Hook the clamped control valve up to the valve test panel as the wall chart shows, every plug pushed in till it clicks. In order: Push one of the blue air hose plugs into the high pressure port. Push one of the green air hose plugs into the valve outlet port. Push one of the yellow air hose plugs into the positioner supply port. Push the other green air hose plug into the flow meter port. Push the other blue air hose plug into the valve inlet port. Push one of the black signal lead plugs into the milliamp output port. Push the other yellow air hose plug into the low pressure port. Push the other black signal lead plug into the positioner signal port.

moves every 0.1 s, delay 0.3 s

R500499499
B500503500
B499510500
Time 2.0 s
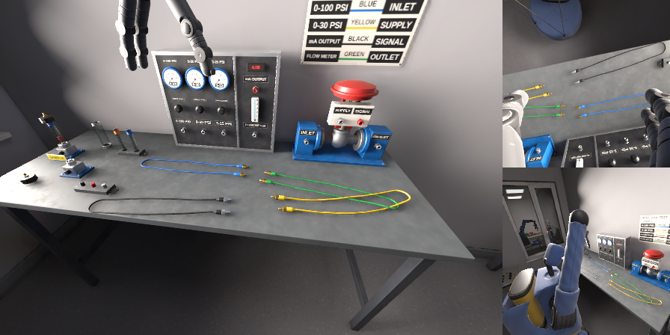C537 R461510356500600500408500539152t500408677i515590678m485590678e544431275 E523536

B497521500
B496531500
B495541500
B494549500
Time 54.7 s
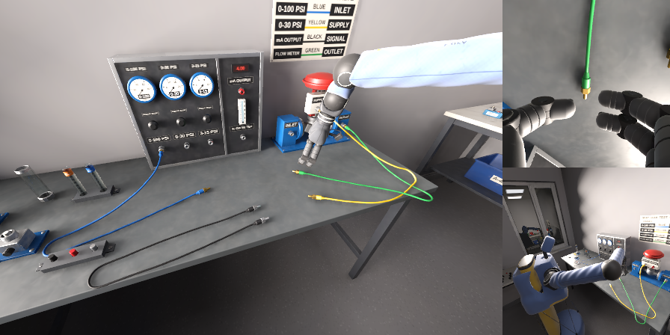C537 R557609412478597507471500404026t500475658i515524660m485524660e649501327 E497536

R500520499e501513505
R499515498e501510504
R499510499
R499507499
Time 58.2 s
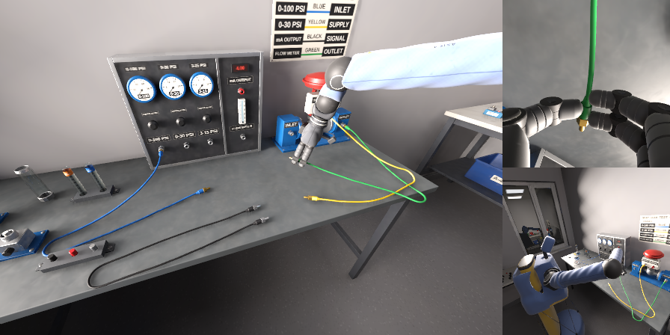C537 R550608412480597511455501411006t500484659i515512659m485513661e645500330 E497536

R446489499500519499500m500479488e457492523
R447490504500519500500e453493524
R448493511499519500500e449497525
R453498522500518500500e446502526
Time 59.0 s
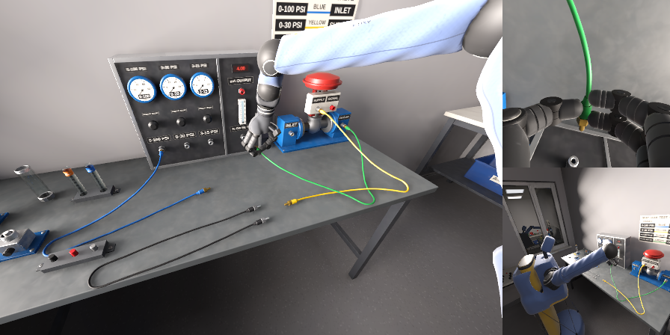C537 R508600418491598518414501448005t500484659i515512659m485513662e608492349 E497536

R497501510
R499498501501500500500
Rt500520487i500486493m500482489
Rt500517489i500489494m500484491
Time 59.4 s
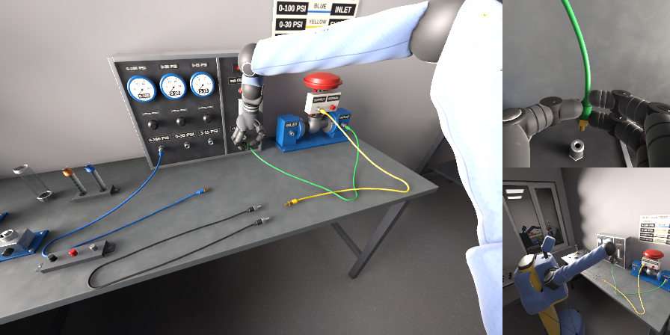C537 R499603431494598518409502460005t500484660i515511659m485513662e593495355 E497536

hold
hold
R499499501501501500500
R498499502
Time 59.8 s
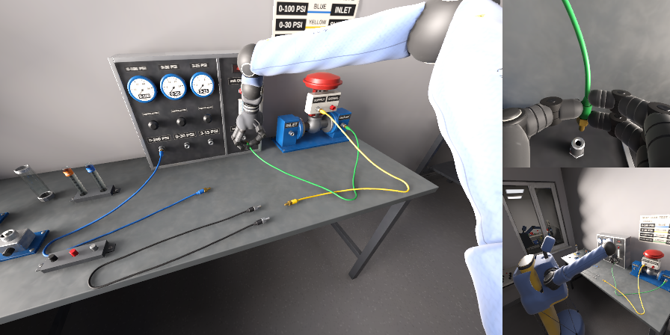C537 R499603432494598519409502460006t500484660i515512660m485513662e593495356 E497536

R498498503501501501500
R498498504
R498498504502501500500
R497498503502501500500
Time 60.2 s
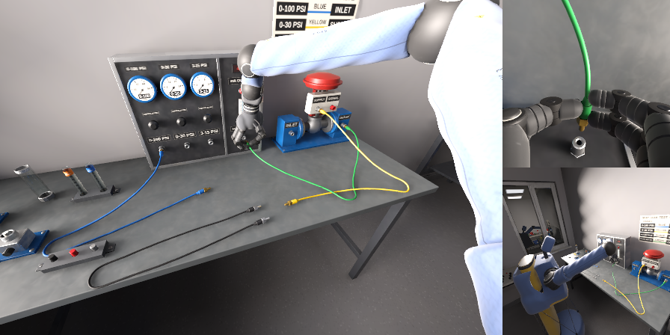C537 R498603433494598520408502460006t500484660i515512660m485513662e593495356 E497536

R497498503
R498498503502500501500
R498499504
R498498504502501500500
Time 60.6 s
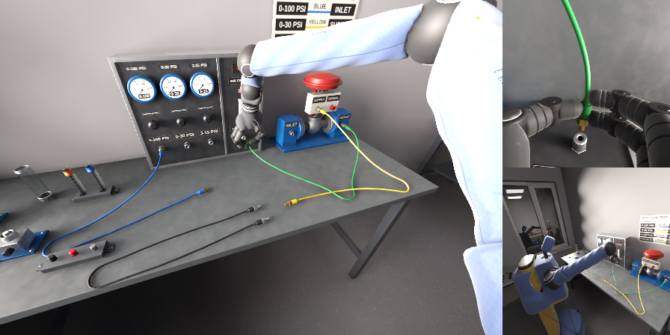C537 R498603435493597522408502462006t500484660i515512660m485513662e592496356 E497536

R497498504501501500500
R497498504
R497499504
R497499504
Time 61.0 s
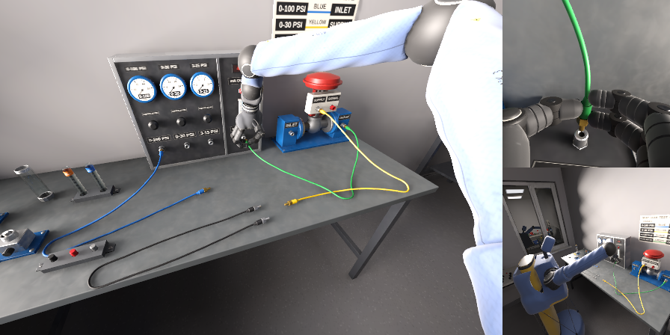C537 R497603437493597524407502462006t500484660i515512660m485513662e592496357 E497536

R497498504
R498497505
R498497505t500518488i500488493m500483490
R497497506t500520487i500486493m500481489
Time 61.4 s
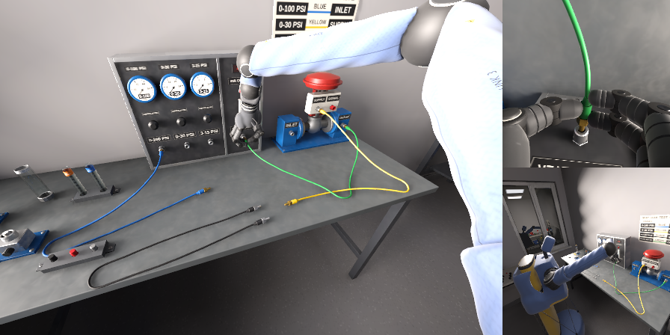C537 R496603439492597524407502462006t500484660i515512660m485513662e590497357 E497536

R497498506t500522485i500485491m500479487
R497497506t500523484i500484490
R497497507m500478486
R496497507
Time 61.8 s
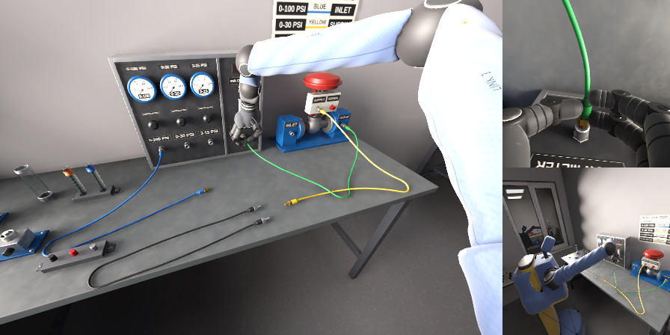C537 R496603441492597523408502462005t500484660i515511659m485513662e589497358 E497536

R496498507
R496498507
hold
R499498499
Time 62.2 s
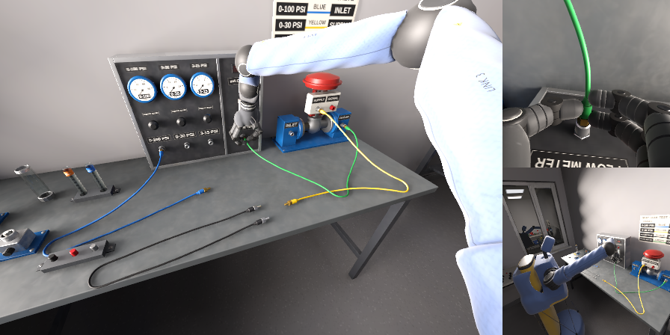C537 R495603443493597523408502462005t500485660i515512659m485513663e587498359 E497536

hold
R499498499500500500500
R498498500
hold
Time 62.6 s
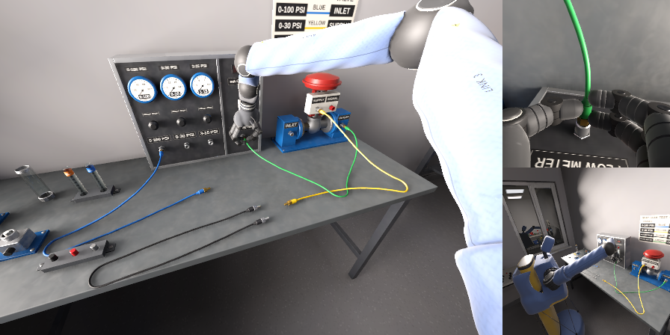C537 R495603443492597524407502462005t500485660i515511659m485513663e588498359 E497536

hold
R498498499t500520486i500486492m500481488
R499498498t500509492i500496496m500492492
Rt500496498i500508500m500505497
Rt500490500i500512501m500510498
Rt500489502i500512502m500511499
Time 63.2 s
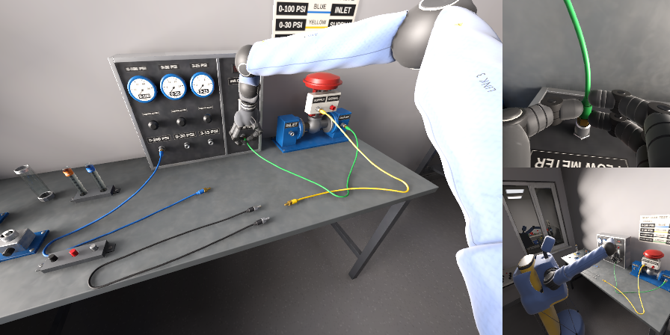C537 R495603443492597524407502462005t500485660i515511659m485513663e588498358 E497536

Rt500492500i500507501m500508500
Rt500498499m500503500
R499499499
R501492493m500499500
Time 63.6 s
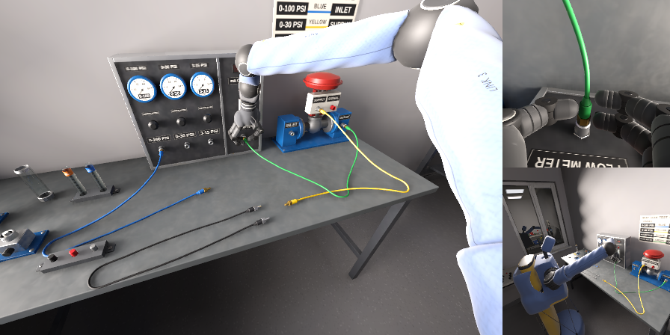C537 R495603443492597524407502462022t500477659i515521660m485521660e588498358 E497536

R504480484500501500500i500499500
R508471472500503500500
R511469462500507500500e520482486
R506475458500511500500e514482487
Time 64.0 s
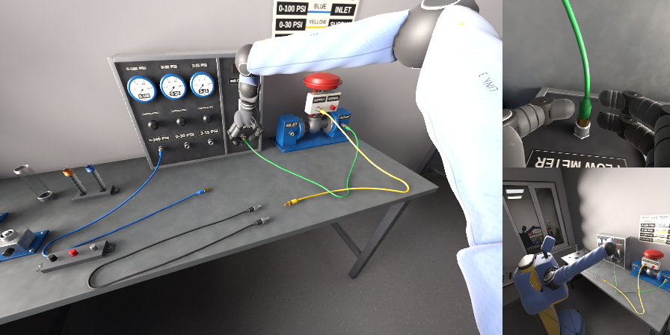C537 R496601441492597524407502462027t500475658i515524660m485524660e591496356 E497536

R496483460499515500500e498477488
R485492464498518500500e483478493
R477496468498519499500e473482497
R474499472499519499500e467481497
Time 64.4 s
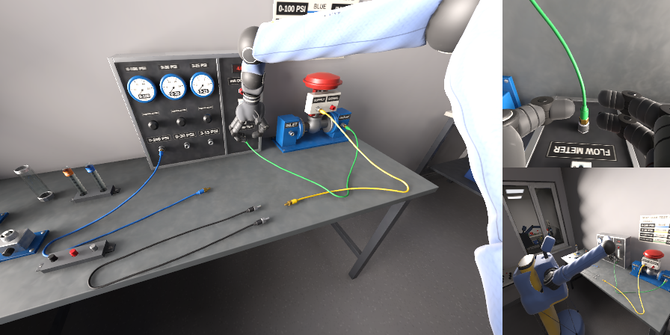C537 R499590426495597525404502474026t500475658i515523660m485523660e596486351 E497536

R472501474499518500500e465485499
R471501475499518500500e464486499
R471502476499519500500e460486497
R470502476499519500500e462490498
